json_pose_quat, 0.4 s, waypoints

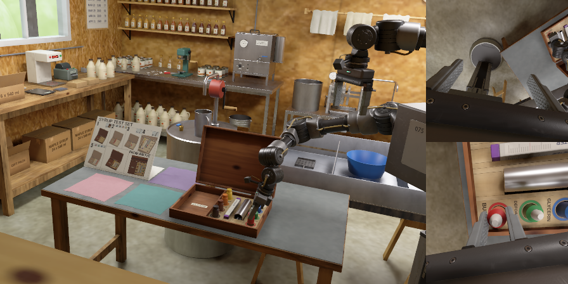R 526 -465 77, 28 -19 -94, -57 -82 0, 29. L 452 -70 653, 0 0 -100, 0 -100 0, 110. Base. Camera 1311 874 924, -38 -87 -32, -92 38 6
{"right": {"position": [0.526, -0.465, 0.077], "rotation": [0.050, 0.940, -0.293, 0.165], "gripper": 0.029}, "left": {"position": [0.452, -0.070, 0.653], "rotation": [0.002, -1.000, 0.001, 0.001], "gripper": 0.110}, "base": [0.000, 0.000, 0.000]}

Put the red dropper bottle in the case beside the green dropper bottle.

{"right": {"position": [0.526, -0.465, 0.063], "gripper": 0.026}, "left": {"position": [0.452, -0.070, 0.654]}}
